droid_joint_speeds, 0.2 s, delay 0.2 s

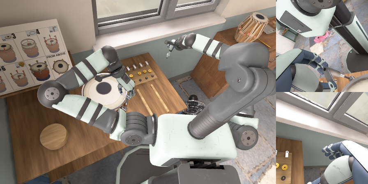R joints 127 2 52 76 50 -7 5, 626 -5 320, 5 23 -97, 98 -22 0, 81, tips 13 -10 103, 17 89 104, 3 90 105, -11 90 102. L joints 161 69 46 128 72 -65 -142, 272 248 345, -2 0 -100, 50 87 -1, 29, tips 13 -16 105, 20 -60 106, 5 -55 105, -8 -36 47. Torso joints 714. Base. Camera -144 272 1012, 54 -11 -83, 1 -99 13

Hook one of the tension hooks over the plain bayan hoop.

[0.00, 0.00, 0.00, 0.00, 0.00, 0.00, 0.00, 0.00, 0.000, 0.000, 0.000, 0.000, 0.000, 0.000, 0.000, 0.000, 0.000, 0.000, 0.000, 0.000, -0.04, 0.00, 0.00, 0.02, -0.06, 0.04, 0.04, 0.82, 0.000, 0.000, 0.000, 0.000, 0.000, 0.000, 0.000, 0.000, 0.000, 0.000, 0.000, 0.000, 0.000, 0.000, 0.000, 0.00]
